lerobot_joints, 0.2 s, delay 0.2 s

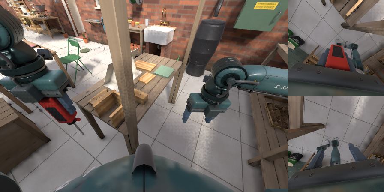R joints 92 59 -89 131 -87 91 -108, 339 -204 289, 0 2 -100, -1 -100 -2, 80. L joints 128 67 -104 132 -64 95 -115, 305 243 392, -1 -2 -100, 1 -100 2, 42. Torso joints 484. Base. Head 0 44. Camera 111 0 636, 72 0 -69, 0 -100 0
{"right_j1.pos": 92.5, "right_j2.pos": 59.4, "right_j3.pos": -88.8, "right_j4.pos": 130.8, "right_j5.pos": -86.7, "right_j6.pos": 90.7, "right_j7.pos": -107.6, "right_grip.pos": 72, "left_j1.pos": 128.0, "left_j2.pos": 66.9, "left_j3.pos": -104.3, "left_j4.pos": 132.1, "left_j5.pos": -64.5, "left_j6.pos": 95.2, "left_j7.pos": -115.1, "left_grip.pos": 38, "t1.pos": 484.1, "forward.pos": 0.0, "left.pos": 0.0, "turn_left.pos": 0.0, "pan.pos": 0.0, "tilt.pos": 44.0}

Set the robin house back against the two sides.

{"right_j1.pos": 92.4, "right_j2.pos": 59.5, "right_j3.pos": -88.8, "right_j4.pos": 130.8, "right_j5.pos": -86.7, "right_j6.pos": 90.7, "right_j7.pos": -107.8, "right_grip.pos": 72, "left_j1.pos": 128.0, "left_j2.pos": 66.7, "left_j3.pos": -104.2, "left_j4.pos": 131.9, "left_j5.pos": -64.3, "left_j6.pos": 95.3, "left_j7.pos": -115.0, "left_grip.pos": 29, "t1.pos": 484.2, "forward.pos": 4.8, "left.pos": -49.4, "turn_left.pos": 5.8, "pan.pos": 0.0, "tilt.pos": 44.0}
